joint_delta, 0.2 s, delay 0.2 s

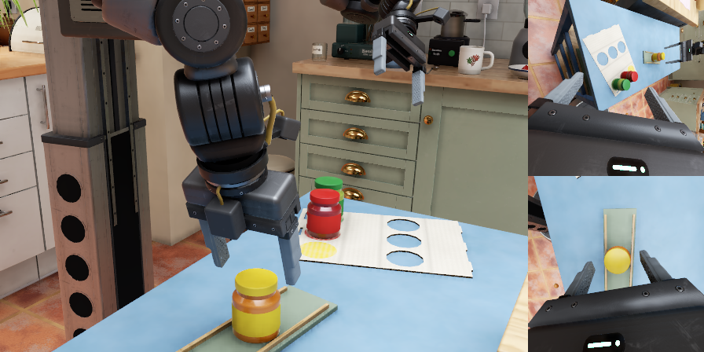R joints 84 71 -108 98 -56 12 32, 436 -455 99, 3 34 -94, 100 -10 0, 80. L joints 62 42 -62 114 -61 -5 123, 503 94 224, 16 -71 -69, -53 -65 55, 110. Torso joints 806. Base. Camera 655 -999 396, -34 89 -31, 93 36 1

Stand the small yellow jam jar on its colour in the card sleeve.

R439473487453565494478500 L500501501501500500501500 B500500500
